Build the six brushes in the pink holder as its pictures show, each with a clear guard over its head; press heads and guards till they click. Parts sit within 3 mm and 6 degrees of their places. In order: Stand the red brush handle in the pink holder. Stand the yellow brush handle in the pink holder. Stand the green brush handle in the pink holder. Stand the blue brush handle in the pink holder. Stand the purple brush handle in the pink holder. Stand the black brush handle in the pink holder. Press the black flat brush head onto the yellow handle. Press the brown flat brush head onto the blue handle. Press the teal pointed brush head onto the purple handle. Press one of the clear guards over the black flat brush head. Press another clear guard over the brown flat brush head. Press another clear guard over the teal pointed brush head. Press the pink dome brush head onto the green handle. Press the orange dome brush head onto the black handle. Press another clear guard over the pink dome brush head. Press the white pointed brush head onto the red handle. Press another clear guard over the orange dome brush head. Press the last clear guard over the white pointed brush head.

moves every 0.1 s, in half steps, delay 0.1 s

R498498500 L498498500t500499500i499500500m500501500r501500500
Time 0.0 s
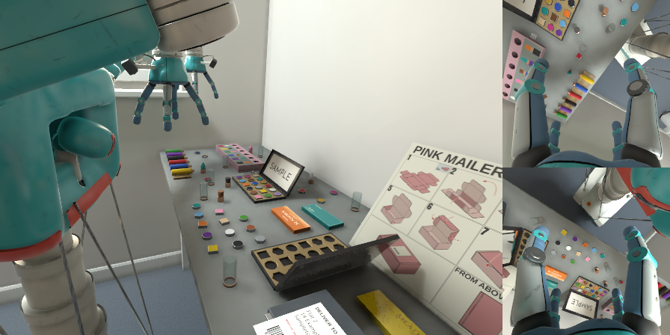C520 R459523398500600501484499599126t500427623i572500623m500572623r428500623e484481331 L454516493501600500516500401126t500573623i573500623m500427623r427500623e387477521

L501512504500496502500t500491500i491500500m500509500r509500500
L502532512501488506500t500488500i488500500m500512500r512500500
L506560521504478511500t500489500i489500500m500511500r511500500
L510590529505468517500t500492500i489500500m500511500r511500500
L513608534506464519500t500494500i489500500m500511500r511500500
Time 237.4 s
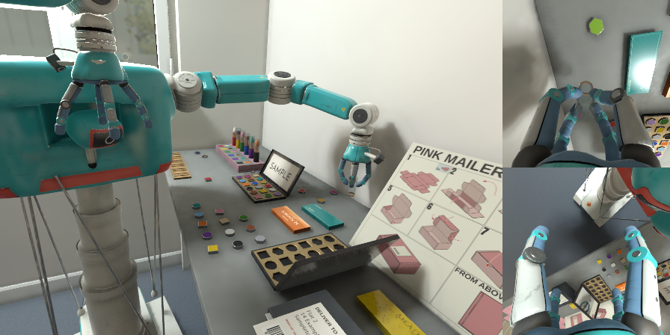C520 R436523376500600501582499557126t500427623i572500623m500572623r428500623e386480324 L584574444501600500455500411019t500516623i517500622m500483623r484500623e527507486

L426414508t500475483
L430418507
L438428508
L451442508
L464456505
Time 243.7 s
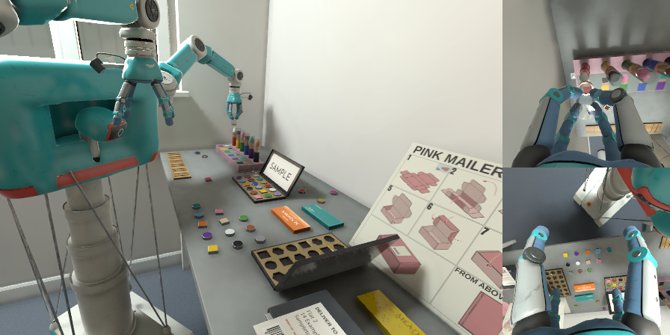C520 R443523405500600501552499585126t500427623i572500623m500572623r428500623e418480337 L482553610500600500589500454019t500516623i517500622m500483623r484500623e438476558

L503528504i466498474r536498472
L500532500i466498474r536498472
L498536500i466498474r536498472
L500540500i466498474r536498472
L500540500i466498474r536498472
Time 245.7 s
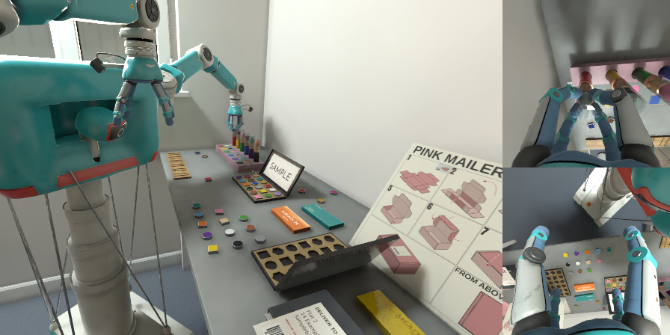C520 R443523405500600501552499585126t500427623i572500623m500572623r428500623e418480337 L484569611500600499589500455019t500516622i517500622m500483622r484500623e445482559

L498500500t500480488i472500482m500529482r529500481
L498504500t500493496i489500495m500511495r511500495
L500504500t500501500i501500500m500499500r499500500
Lt500502500i502500500m500498500r498500500
Lt500503500i503500500m500497500r497500500
Lt500503500i503500500m500497500r497500500
Lt500512500i512500500m500489500r487500500
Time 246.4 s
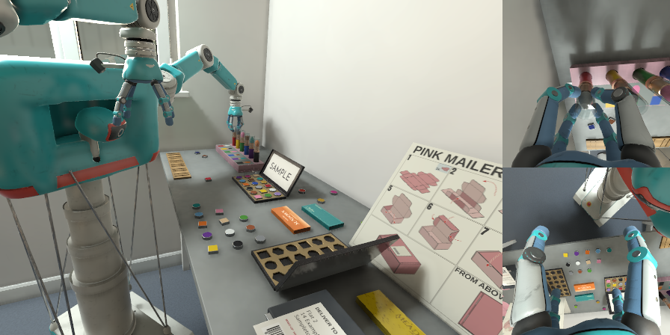C520 R443523405500600501552499585126t500427623i572500623m500572623r428500623e418480337 L484570611500600499589500455026t500519623i520500623m500480623r481500624e445483559

Lt500516500i516500500m500484500r483500500
Lt500514500
L498492500
L498474500
L498456498e478486500
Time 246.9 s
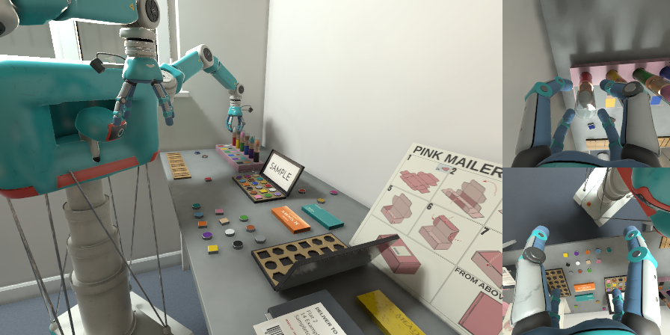C520 R443523405500600501552499585126t500427623i572500623m500572623r428500623e418480337 L483569611500600499589500455058t500536623i535500623m500465623r465500624e445482559

L495436493e467474496
L493418483e457458490
L483408467e448444482
L476408452e442440473
L479420453e448448471
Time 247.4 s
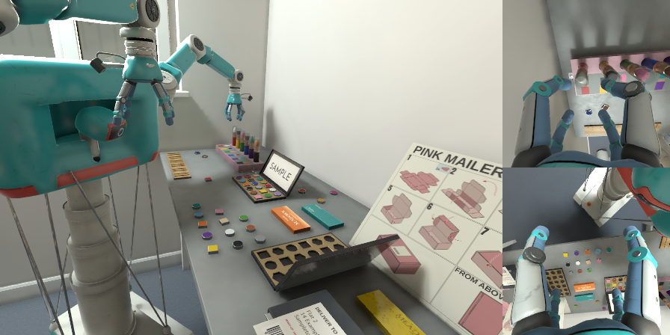C520 R443523405500600501552499585126t500427623i572500623m500572623r428500623e418480337 L481552607500600499589500455060t500537623i537500623m500463623r463500624e435473557

L483436463500500500500
L487456474
L490470482
L494484491
hold
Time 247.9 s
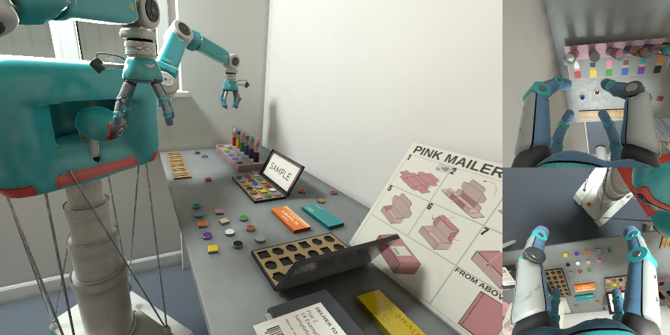C520 R443523405500600501552499585126t500427623i572500623m500572623r428500623e418480337 L477536598500600500589500455060t500537623i537500623m500463623r463500624e425463551

L500498502
hold
L500498500
hold
hold
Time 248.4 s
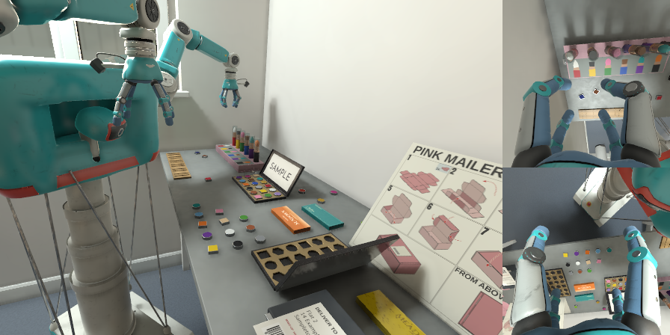C520 R443523405500600501552499585126t500427623i572500623m500572623r428500623e418480337 L477535598500600499589500455060t500537623i537500623m500463623r463500624e425462550

hold
hold
hold
hold
hold
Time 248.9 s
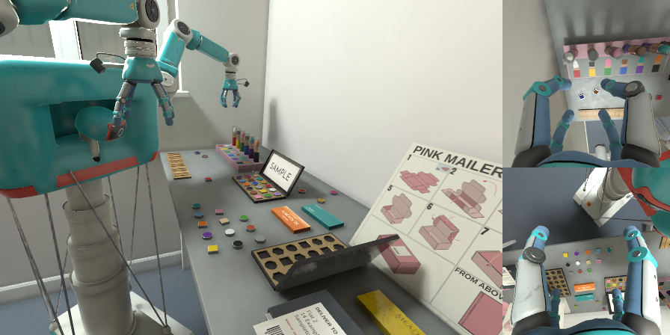C520 R443523405500600501552499585126t500427623i572500623m500572623r428500623e418480337 L477536598500600499589500455060t500537623i537500623m500463623r463500624e425462550

done
